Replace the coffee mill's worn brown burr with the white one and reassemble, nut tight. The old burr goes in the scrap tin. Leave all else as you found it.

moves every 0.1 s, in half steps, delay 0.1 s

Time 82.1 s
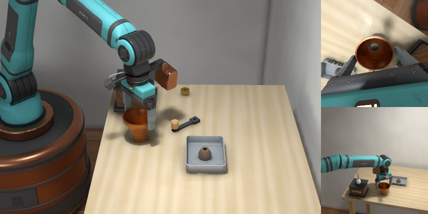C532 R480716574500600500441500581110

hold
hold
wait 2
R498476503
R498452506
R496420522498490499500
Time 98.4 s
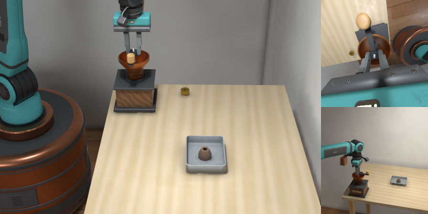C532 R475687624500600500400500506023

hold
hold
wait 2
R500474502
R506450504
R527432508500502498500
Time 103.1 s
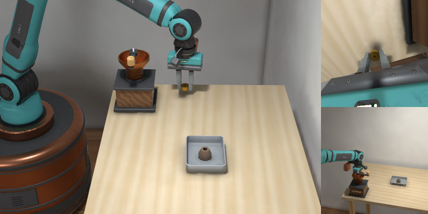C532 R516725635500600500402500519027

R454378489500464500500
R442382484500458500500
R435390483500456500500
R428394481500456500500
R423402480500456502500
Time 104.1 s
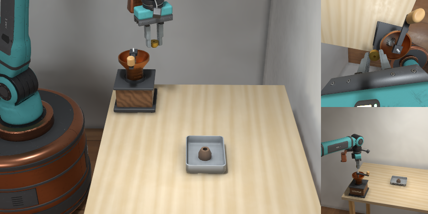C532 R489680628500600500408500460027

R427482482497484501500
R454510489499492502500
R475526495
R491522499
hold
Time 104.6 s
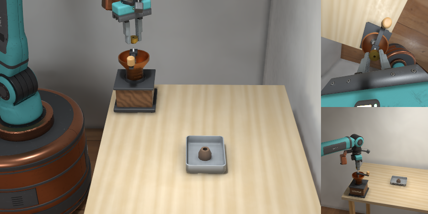C532 R475677624500600500414500449027

R499500502
hold
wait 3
R499500502
R499504502
R499508502
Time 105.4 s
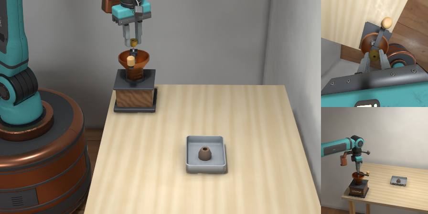C532 R475679624500600500414500449027

R499510502
R499510502
R499510502
R499510502
R497510501
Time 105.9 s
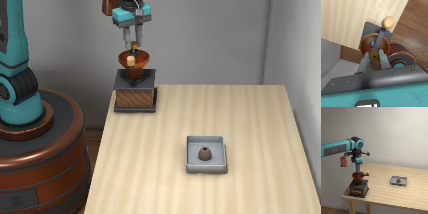C532 R475681624500600500414500449027

R497508501
hold
R499498502
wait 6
R499500502500504500500
R499500502500528500500
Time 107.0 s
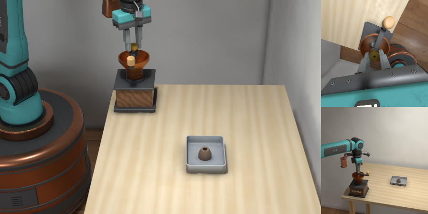C532 R475682624500600500414500449027

R499500502500558500500
R499500502500594500500
R499500502500618500500
R499500502500634500500
R498500502500640500500
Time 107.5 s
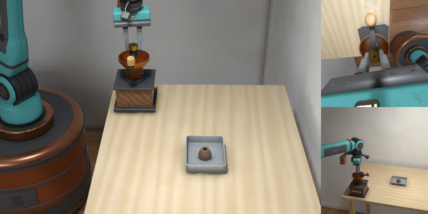C532 R475682624500600500400500502027

R498500502500642500500
R499500503500642500500
R499500503500640500500
R499500501500640500500
R498500503500640500500
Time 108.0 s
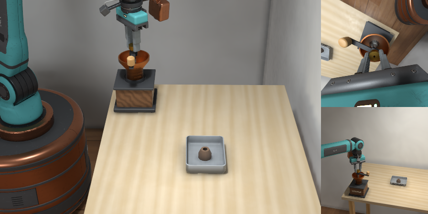C532 R475683624500600500452500588027

R498500504500642500500
R497500504500642500500
R498500502500640500500
R498500502500640500500
R499500503500640500500
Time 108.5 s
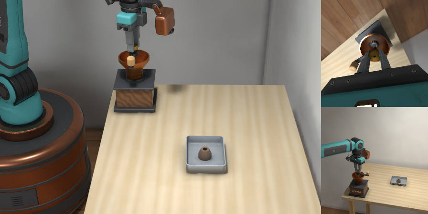C532 R475683624500600500551500586027

R500500503500642500500
R497502503500642500500
R498502503500640500500
R499502504500640500500
R498502504500640500500
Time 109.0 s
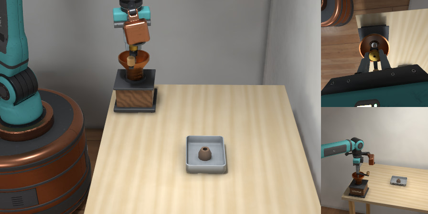C532 R475683624500600500600500499027

R498502502500642500500
R499502503500642500500
R499502503500640500500
R500502503500640500500
R498502503500638500500
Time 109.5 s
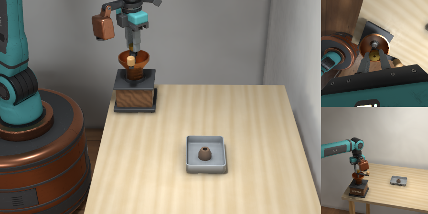C532 R475683624500600500550500413027

R498502504500622500500
R499502504500600500500
R498502502500562500500
R498502502500532500500
hold
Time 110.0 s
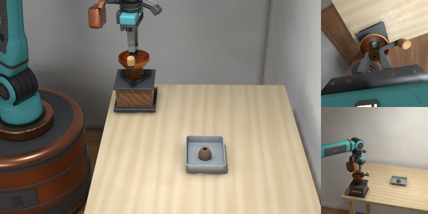C532 R475683624500600500477500403027

hold
hold
R499498502
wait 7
R499498502500500500511
hold
hold
hold
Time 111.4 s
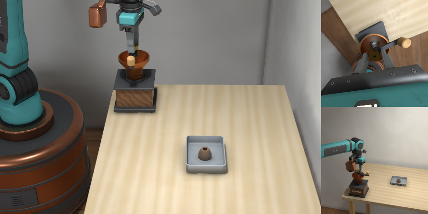C532 R475683624500600500475500403038

hold
R498498500500482500500
R498500500500456500500
R498500500500420498500
R498500502500390498500
R498498502500370500500
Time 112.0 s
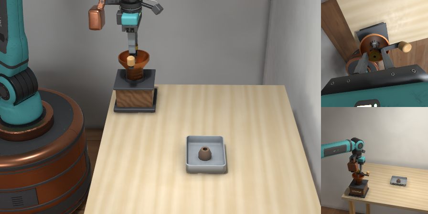C532 R475683624500600500496500400038

R500498502498362500500
R500498500498360499500
R499498502498360499500
R499496501500362500500
R498496501500362500500
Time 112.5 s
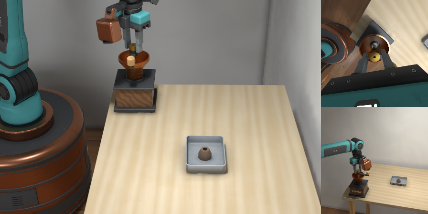C532 R475683624500600500582500443038

R498496501500362500500
R498498500500360500500
R498498502500360500500
R498498502500360500500
R497498501501360498500
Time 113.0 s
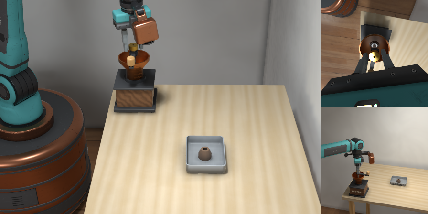C532 R475683624500600500591500542038

R497496500500360497500
R499496501499360499500
R498496501500362500500
R499498503500362500500
R498498500500360500500
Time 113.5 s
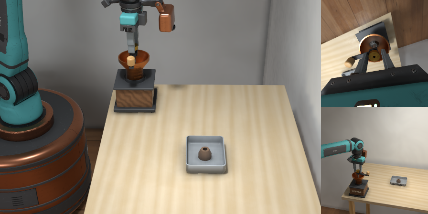C532 R475683624500600499510501600038

R498498502500360500500
R497496501500360500500
R499498502500362500500
R500498500500360500500
R498498501500360500500
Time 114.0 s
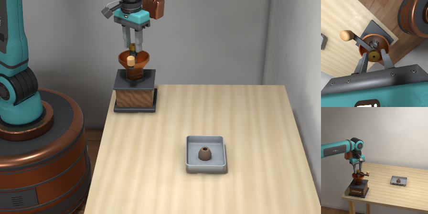C532 R475683624500600500419500559038

R498496501501360502500
R498496500500372502500
R500496500500390500500
R500498502500424500500
R499498502500460500500
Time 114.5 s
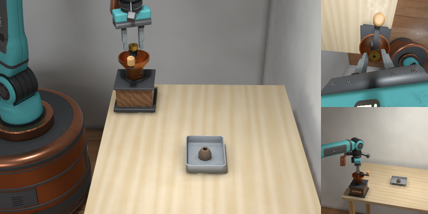C532 R475683624500600500406500465038

hold
R497498501500498500462
hold
hold
R499498502
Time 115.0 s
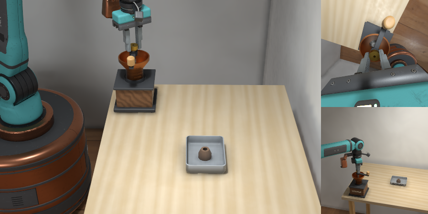C532 R475683624500600500414500449027

hold
R499498502500518500500
R499498502500544500500
R499498502500580500500
R499498502500610500500
R499498502500630500500
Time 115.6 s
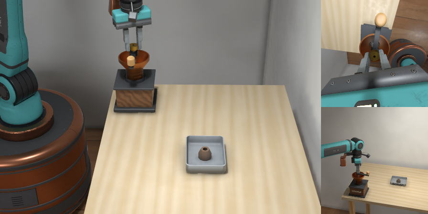C532 R475683624500600500403500476027

R498498502500638500500
R498498502500640500500
R499498502500640500500
R498498501500640500500
R498498501500638500500
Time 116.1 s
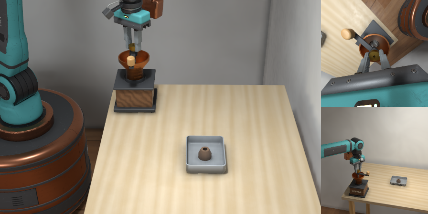C532 R475683624500600500429500571027

R497498503500638500500
R498498504500640500500
R497498503500640500500
R498498502500640500500
R498498502500640500500
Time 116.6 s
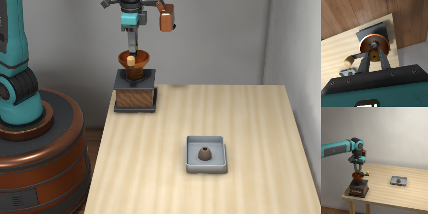C532 R475683624500600500525500597027

R499498503500640500500
R498498504500640500500
R497498503500638500500
R498498503501640498500
R499498504501640498500
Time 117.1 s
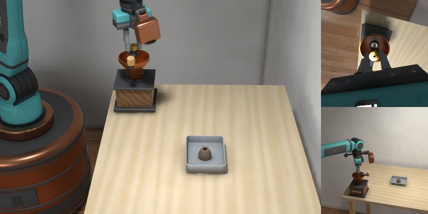C532 R475683624500600500596500528027

R497498504500640500500
R498498504500638500500
R499498502500640500500
R499498503500640500500
R500498503500640500500
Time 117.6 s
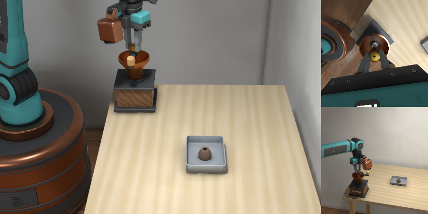C532 R475683624500600500572500431027

R500498503500638500500
R498498504500628500500
R499498502500610500500
R500498502500576500500
R498498502500542500500
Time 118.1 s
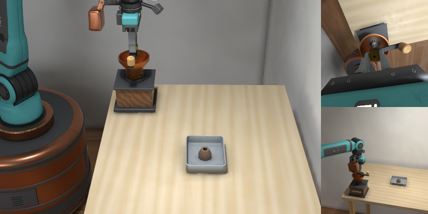C532 R475683624500600500486500401027

hold
hold
hold
R499498502500500500511
hold
hold
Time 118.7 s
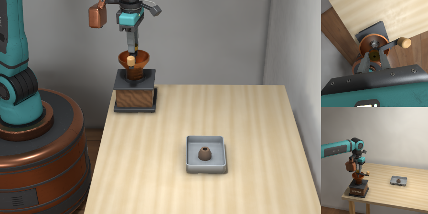C532 R475683624500600500475500403028

hold
R498498501499492498500
R498498501499468498500
R498498500500438500500
R500498502500404500500
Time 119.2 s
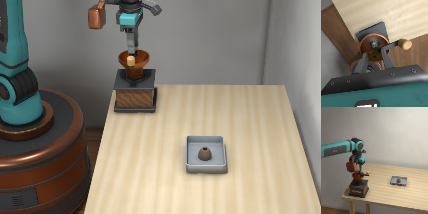C532 R475683624500600500484500401038

R500498502498380500500
R500498502498366500500
R498496501498362500500
R497496501500360500500
R497498500500360500500
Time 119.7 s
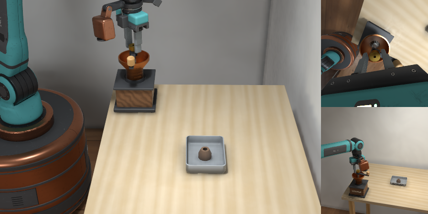C532 R475683624500600500568500427038

R498498501500360500500
R498498501500360500500
R499498502500360500500
R498498502500360498500
R498498502500362498500
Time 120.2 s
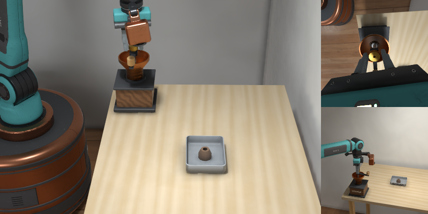C532 R475683624499600500597501522038

R497496501501362498500
R497496501500362500500
R499498501500360500500
R498498501500360500500
R498498501500360500500
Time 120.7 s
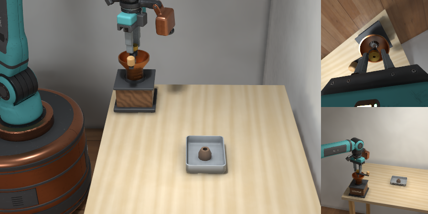C532 R475683624500600500530500595038

R498498500500360498500
R498498500500360498500
R500498500500360500500
R500496500500362500500
R499498502500362500500
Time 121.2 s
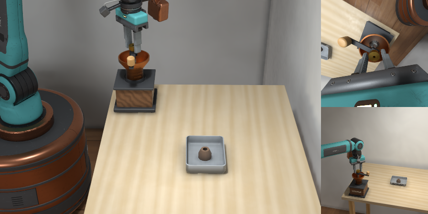C532 R475683624500600500433500574038

R499498501500362500500
R497498502500360500500
R498496501501364502500
R498498502500380502500
R500498502500404500500
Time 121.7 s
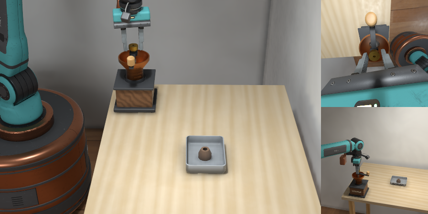C532 R475683624500600500402500481038

R499498502500442500500
hold
hold
R499498502500500500462
hold
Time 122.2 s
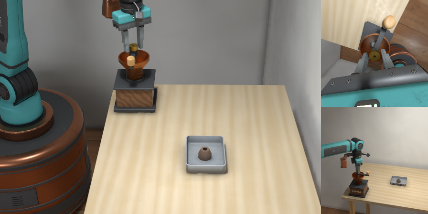C532 R475683624500600500414500449038

hold
R499498502
R499498502498506499500
R499498502498530499500
R499498502500562500500
R499498502500598500500
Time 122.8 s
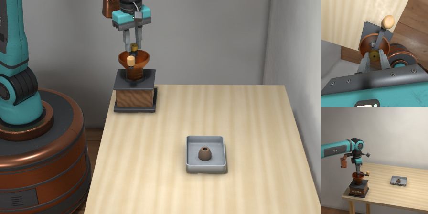C532 R475683624500600500412500453027

R499498502500620500500
R500498502500634500500
R498498502500638500500
R498498502500640500500
R498498501500640500500
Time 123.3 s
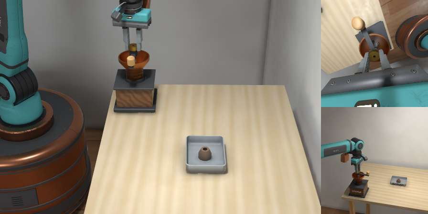C532 R475683624500600500407500535027

R498498501500640500500
R499498501500640500500
R496498502500640500500
R497498503500640500500
R498498502500640500500
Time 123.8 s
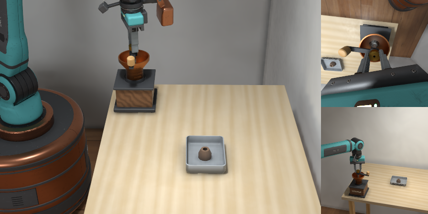C532 R475683624500600500484500599027

R498498502500638500500
R497498503500638500500
R497498504500640500500
R498498504500640500500
R497498503500640500500
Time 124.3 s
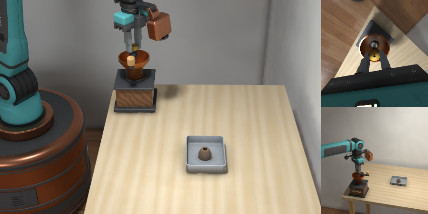C532 R475683624500600500577500564027

R498498504500640500500
R499498504501640498500
R498498504500640498500
R499498504500638500500
R499498504500638500500
